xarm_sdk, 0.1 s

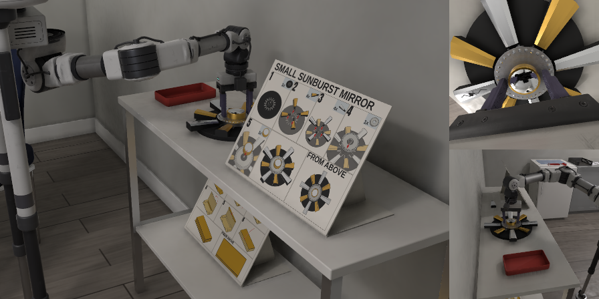R 755 -176 47, 0 -1 -100, 99 -14 0, 68. Base. Camera -85 -1776 698, 41 82 -39, 89 -45 0
arm.set_servo_cartesian([754.7, -176.1, 47.0, -180.0, 0.3, 82.1])
arm.set_gripper_position(526)
base.move(0.0, 0.0, 0.0)

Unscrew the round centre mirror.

arm.set_servo_cartesian([754.7, -176.0, 47.0, -179.9, 0.3, 82.2])
arm.set_gripper_position(217)
